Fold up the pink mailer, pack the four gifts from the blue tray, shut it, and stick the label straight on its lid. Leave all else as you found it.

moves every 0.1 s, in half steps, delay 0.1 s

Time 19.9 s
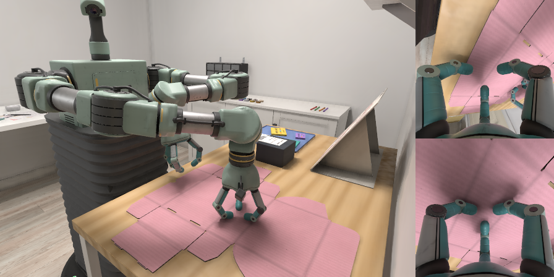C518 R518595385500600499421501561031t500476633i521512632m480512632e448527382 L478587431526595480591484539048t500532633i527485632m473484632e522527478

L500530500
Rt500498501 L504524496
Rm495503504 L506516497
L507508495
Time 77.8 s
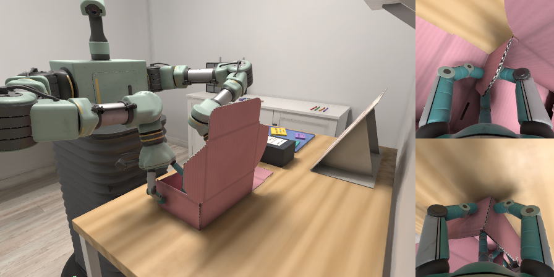C518 R470588395519597484526510596045t500477639i521514639m461518645e413524352 L523592420550578463519448417000t500508632i511497632m495500633e528516495

Lm518508483
Lt500487490m518507483
R500498500500500500500m533493488 Lt500488490m517506483
Ri487494496
Lt500489490m517505483
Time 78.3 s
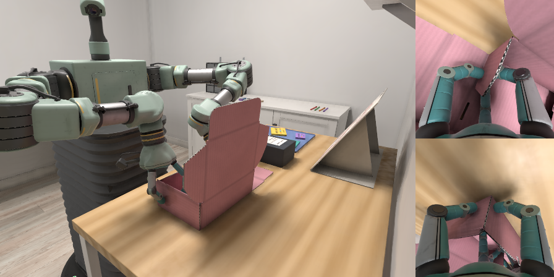C518 R470588395517597485527510596045t500476640i522513639m462518645e414524353 L523592420550578463519448417000t500508632i511497632m495500632e528516496

Li483507486m516505484
Rm531490488 Lt500490490m516504484
Rt500502499i495499498m508492496 Lt500489491m516504484
Rt500501500i503502501m491501502 Lt500488491m517505484
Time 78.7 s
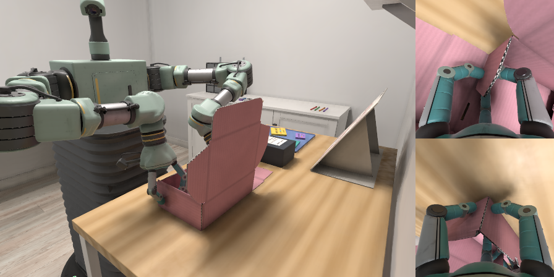C518 R470589395517597485527510596035t500475640i517510638m478522643e414524353 L523592420550578463520448417001t500509631i511497632m495500632e528516496

Rt500500502i505503501m487503504 Lm517505485
Rt500499504i506504501m487503504 Lt500487492m517506485
Rt500499503m491501502
Rt500490502i510505499m495497500 Lt500486492m518506485
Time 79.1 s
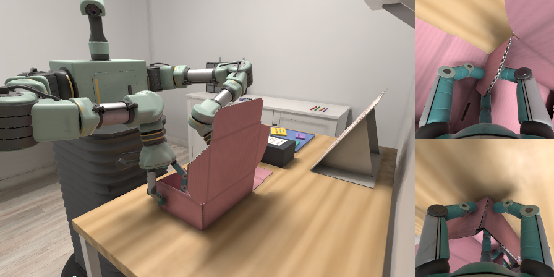C518 R470588395518597485527510596047t500474643i522514639m466525646e413524352 L523592420550578463520448417001t500509631i511497632m495500632e528516496

Rt500490500i505502500m505492498 Lt500486491
R500500502 Lm518507484
Ri499499500
Rt500500499 Lt500485491
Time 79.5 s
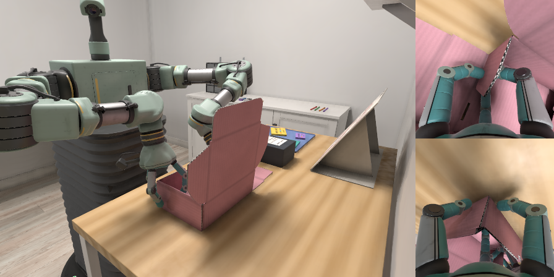C518 R470588395518597485527510596056t500464644i528516639m466521645e413524353 L523592420550578463520448417000t500509632i511497632m495500632e528516496

Rm504496499
hold
Ri499500499m504496498 Lm518508484
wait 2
Rt500500499
Rt500501498i500499498m505496497
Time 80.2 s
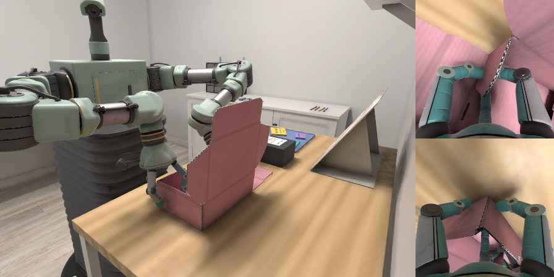C518 R470589395518597485527510596054t500465643i526515638m467520645e414524353 L523592420550578463520448417000t500508632i511497632m495500632e528516495

hold
hold
Rt500501499i500500499
Rm505495497
Ri499500499m506495497
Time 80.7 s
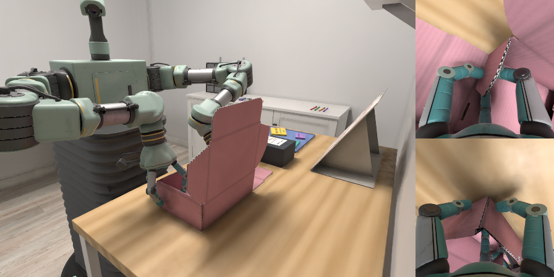C518 R470589395518597485527510596052t500466640i526514636m467521643e414524353 L523592420550578463520448417000t500508632i511497632m495500632e528516495

Rt500500499i499500499
Rt500501498m506495496
R498494498502500496500t500497498i507504503m502497494
R496488496507502491500m502497493
R499480494515502492500t500497500m503495494
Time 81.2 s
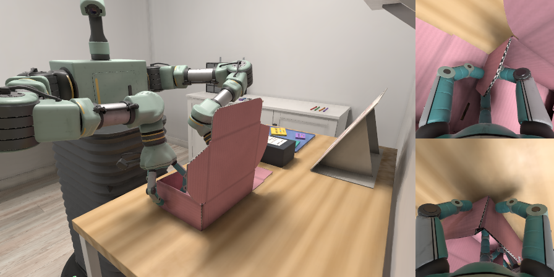C518 R470589395519597485526509596056t500465638i528516637m465523641e412525352 L523592420550578463520448417000t500508632i511497632m495500632e528516495

R504474496519504492500m505492495
R510470499523504494500m508490495
R512470501523504494500m510488495
R510472501523504496500m510487495
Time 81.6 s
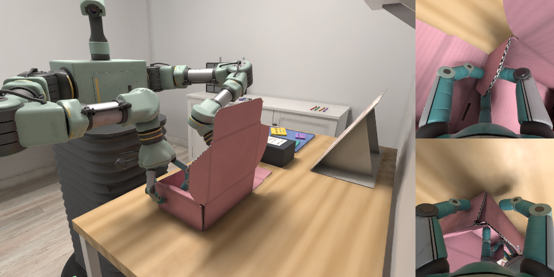C518 R471585396522597494528499596063t500463639i532518638m463526639e408526350 L523592420550578463520448417000t500508632i511497632m495500632e528516495

R512472501523504494500m510486495
R512474501519504496500m511486495
R510480501513502495500t500506498m511485495
Rt500509497m511484494
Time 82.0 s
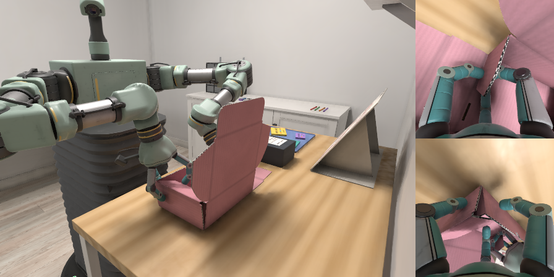C518 R473581396524597508530485594066t500456640i532518638m465524638e404528349 L523592420550578463520448417000t500508632i511497632m495500632e528516495

Rt500511497m511484494
Rt500513496m511483494
Rt500515496m512482494
R504492500498498496500
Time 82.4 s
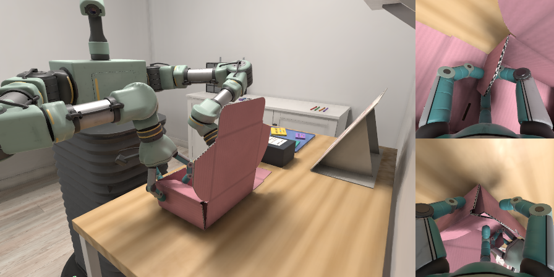C518 R473581396524597510530483594066t500455640i532518638m466523638e404529349 L523592420550578463520448417000t500508632i511497632m495500632e528516495

R506490497499496490500t500516497m513481493
R507488495498492484500m513480492
R507488493498492480500t500517497
R507486493498490478500t500518497m514479491
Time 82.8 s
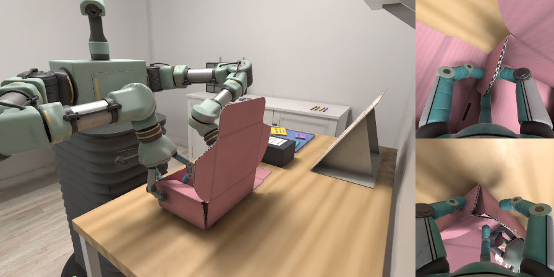C518 R474581396528595510527482595066t500455640i532518638m465523640e401530348 L523592420550578463520448417000t500508632i511497632m495500633e528516496

R509486493498490478500m515478490
R509486491498490478500t500519497m516478489
R509486493498490478500m517477488
R509486495498490480500t500521496m518477487
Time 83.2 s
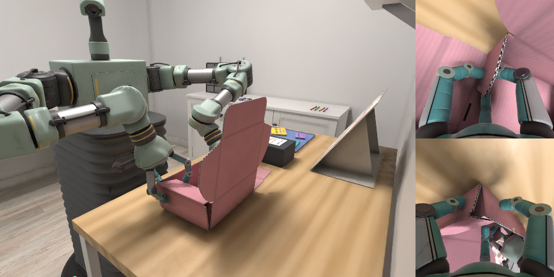C518 R474580394538592511521480596067t500455642i532518638m464522640e395532346 L524592420551578463520448417001t500509632i511497632m495501633e528516496

Rm519477487
R508488501499494490500t500522495m520477486
R508488503t500523495m522477485
Rm522477484
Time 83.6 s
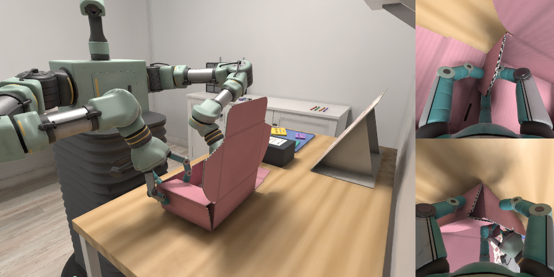C518 R475580393542590512517479596068t500454642i532518638m463521640e393533346 L524592420551578463520448417001t500509633i511497632m495501633e528516496

Rt500524495m523477484
hold
Rt500524498i502501503m523476487
R506486503503492494500m524476487
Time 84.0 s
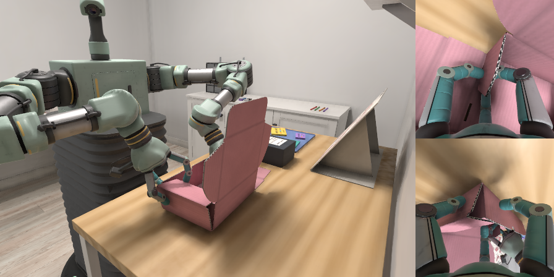C518 R475580393542590512517479596068t500454643i532518638m463521640e393533346 L524592420551578463520448417001t500509633i511497632m495501633e528516496

R504486500504488496500t500522500i504502505m524476491
R502488498506486497500t500523499m524476492
R502488498504486496500t500521501i504502505m523476495
R500490498504486496500m524477494
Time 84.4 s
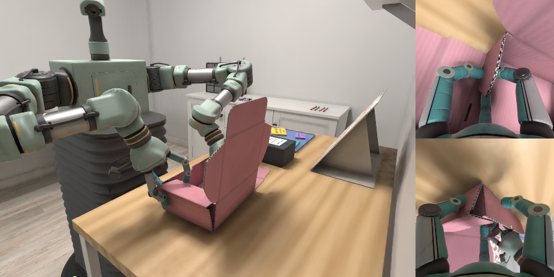C518 R474579392541590516514477596071t500455647i536521643m462520644e391533345 L524592420551578463520448417001t500509633i511496632m495501633e528516496

R500490498506486497500t500517499i503502502m522478494
R500492498506486499500m521479493
R500492498505486494500t500514497i503502500m520480493
R500488500504488482500t500513497m519482492
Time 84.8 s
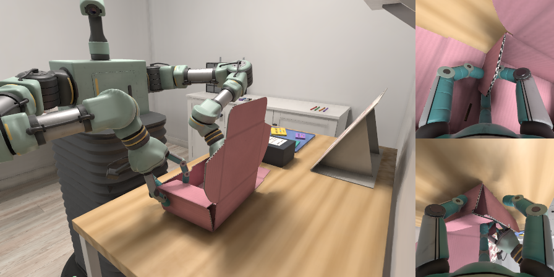C518 R473579391539590522508473596073t500456649i539523646m461519648e389533345 L524592420551578463520448417001t500509633i511496632m495501633e528516496

R498486500505488470500t500510497i504502500m518484493
R498482500504488464500t500508497m517485493
R500482500504488464500t500506498i504502501m515487494
R502480502504488466500t500506498i503502500m514488493 Lm518507483
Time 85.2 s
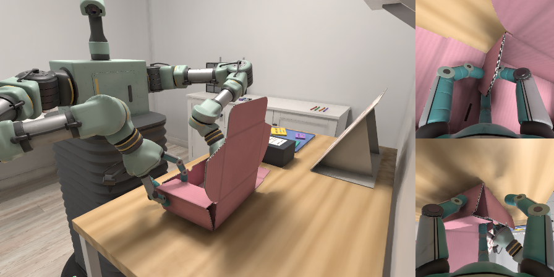C518 R472578391549583527499470595077t500453648i543525646m460517648e380538345 L524592420551578463520448417001t500509633i511496632m496501633e528516496

R498486502505488472500t500501499i503502500m499504499
R496490502504490476500t500496500m484514503
R496490502504492478500t500496500i501500500m483518504
R496492504506492479500t500491500i503502500m485515502
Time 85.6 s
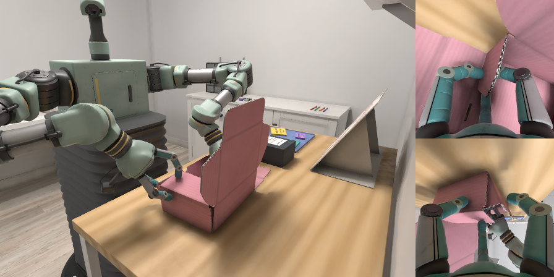C518 R473575391560573532488468594076t500456646i546526646m463516646e372541345 L524592420551578463520448417000t500509633i511496632m495500633e528516496

R496494502508492477500t500490500
R496496500513494475500t500490500m495505500
R494498497515496473500t500493500e453520509
R492498497517498474500t500495500
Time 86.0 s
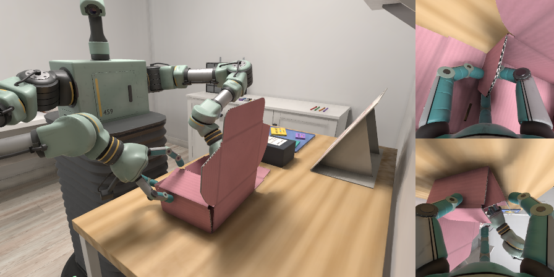C518 R472574391568562539479465591095t500445646i549528646m452528647e364545346 L524592420551578463520448417000t500509633i511496632m495500633e528516496

R492498497519498474500m499500500
R492498497519498474500
R494500497516498478500
Rt500501500
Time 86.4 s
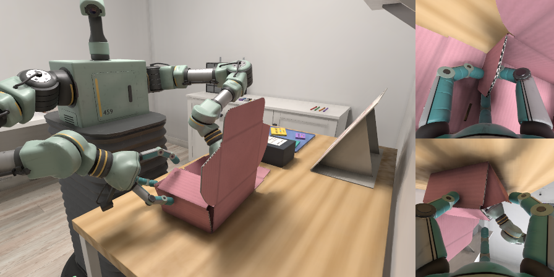C518 R471574390576547545473459587099t500441646i549528646m451528647e358548348 L524592420551578463520448417000t500509633i511496632m495500633e528516496

hold
Rt500502500
hold
R502498502t500502501
R502498502500500500500t500503501
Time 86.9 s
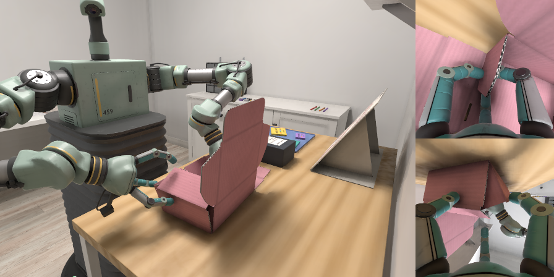C518 R470574390578541547470458586098t500442646i549528646m451528647e356550349 L524592420551578463520448417000t500509633i511496632m495500633e528516496

R504502502506500503500
R508510501515500506500
R512518499523500514500t500502500
R518522498521502526500
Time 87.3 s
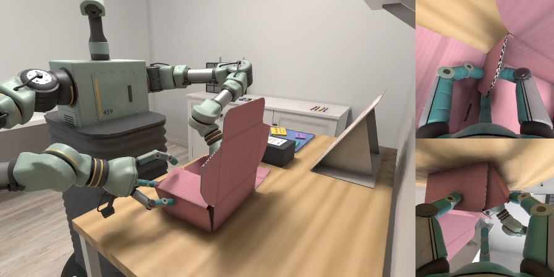C518 R471575390577540550472450582097t500444647i549528646m451528647e357551349 L524592420551578463520448417000t500509633i511496632m495500633e528516496

R524518499514502536500
R526516501512502541500
R524512501508502535500
R514506501506500523500t500500499
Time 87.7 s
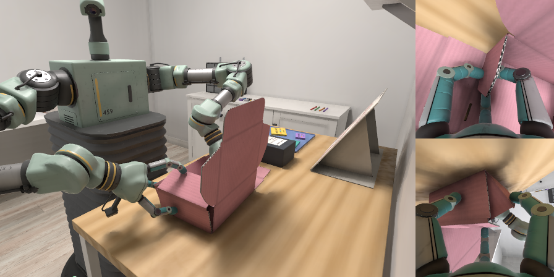C518 R475579389567552553486439578097t500444647i550529646m451528647e366550347 L524592420551578463520448417000t500509633i511496632m495500633e528516496

hold
R502498502
Ri498499500
hold
R502498502498500502500t500503500i494497500m504497500
R504498502497502506500t500513500i483491499m516490499
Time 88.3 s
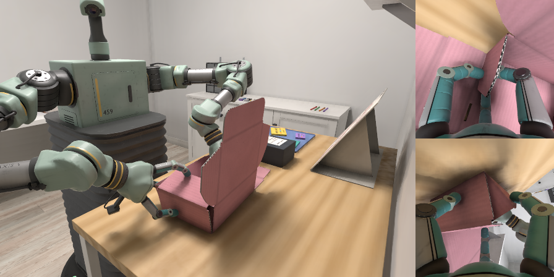C518 R476579389565554554488438577098t500444646i550529646m451528647e368549347 L524592420551578463520448417000t500509633i511496632m495500633e528516496

R506496503495502510500t500521498i472484496m527484495
R506496503495502512500t500524497i468482494m530482494
R506494505493502513500t500519496m519489495
R504494504493502513500t500514496i490493497m506496498
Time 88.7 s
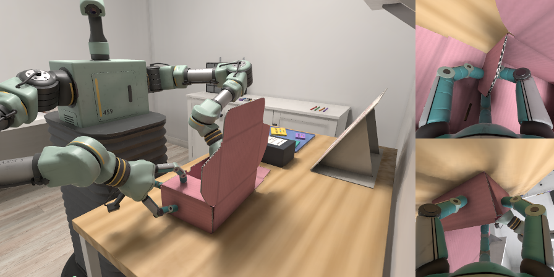C518 R476580389562559551493439579052t500460645i528517644m475514643e371547346 L524592420551578463520448417000t500509633i511496632m495500633e528516496

R506492505493502513500t500506498i498498499m499501500
R506492505491502513500t500498501i502501500m496502501
R507492507489502513500t500495502i503502501m496502502
R505492507485502512500i501502502m497502502
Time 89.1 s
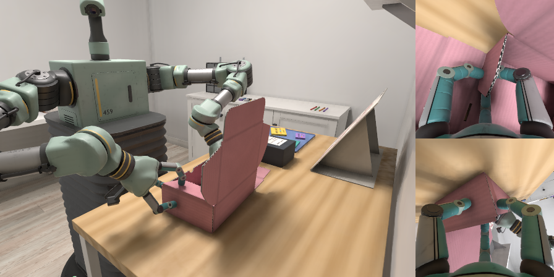C518 R476579389558567547499443582052t500462645i530517644m475515643e375543345 L524592420551578463520448417000t500509633i511496632m495500633e528516496

R505494507484500514500t500498498i506504499m489506500
R506494505484500514500t500501499i502501499m493504500
R505496507484502514500t500505499i496498498m499500499
R503494506482504514500t500504500
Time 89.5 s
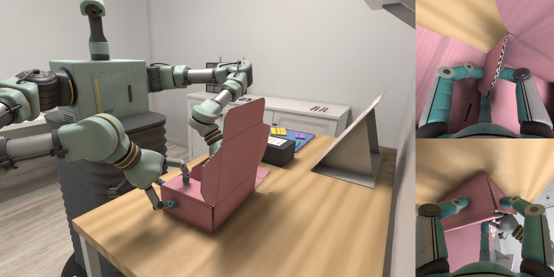C518 R477579390553574541503450586064t500458644i535520644m468519644e379540345 L524592420551578463520448417000t500509633i511496632m495500633e528516496

R501496508478504514500t500505499i492497498m504497498
R499496508478502516500
R499496508478502516500m502499499
R499496508478502516500
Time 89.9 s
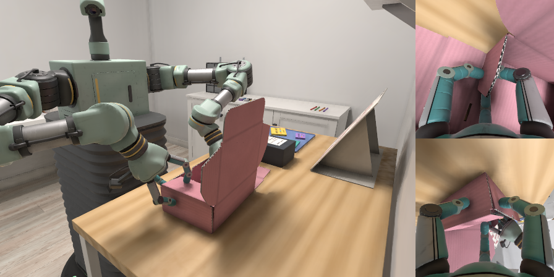C518 R477578390546584530509462592057t500461644i532518643m470517642e387533345 L524592420551578463520448417000t500509633i511496632m495500633e528516496

R499496506481504512500t500502499
R500498504487502509500t500502499m502500500
R500498502m502500499
hold
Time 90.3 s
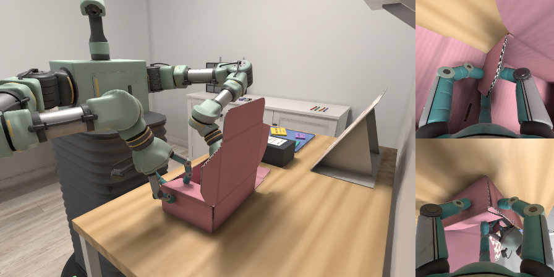C518 R477578391540589520513472595055t500463643i530517643m471517642e391530345 L524592420551578463520448417000t500509633i511496632m495500633e528516496

hold
Ri498499498
R502498500504498500500i499500499
R506500499510496501500t500501500i500500501m500500501
